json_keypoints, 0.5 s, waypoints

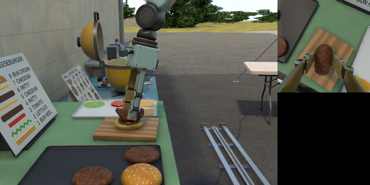R 845 -37 81, 24 8 -97, 31 -95 0, 68. Camera 777 962 397, 3 -97 -24, -100 -3 -2
{"arm": {"points": [816.1, -47.2, 196.8, 830.6, 4.6, 80.8, 858.4, -79.3, 80.5]}}

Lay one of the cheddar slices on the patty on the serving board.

{"arm": {"points": [812.9, -47.5, 187.7, 823.7, 27.0, 72.4, 866.1, -101.2, 72.6]}}
